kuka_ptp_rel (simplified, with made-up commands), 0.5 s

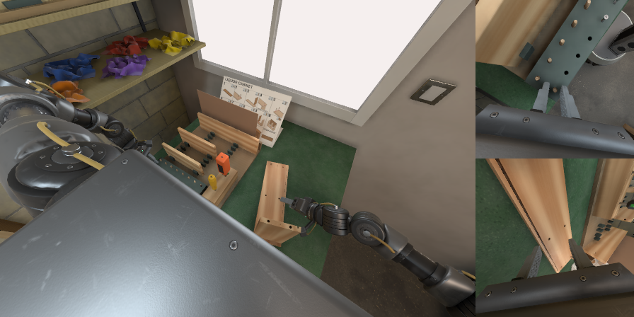R joints 47 31 -87 104 -30 -24 -59, 426 -11 81, 18 66 -73, -23 75 62, 54. L joints 65 89 -125 82 -24 24 22, 237 653 63, 12 -28 -95, -91 -40 0, 22. Torso joints 877. Base. Head 34 55. Camera 110 41 761, 47 32 -82, 56 -83 0

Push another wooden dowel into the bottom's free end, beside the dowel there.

R: PTP_REL {A1 0.04, A2 -0.08, A3 0.00, A4 -0.09, A5 -0.05, A6 0.01, A7 0.05}
L: PTP_REL {A1 -0.13, A2 -0.21, A3 -0.07, A4 -0.38, A5 0.08, A6 0.34, A7 0.05}
L: GRIP(2.6)
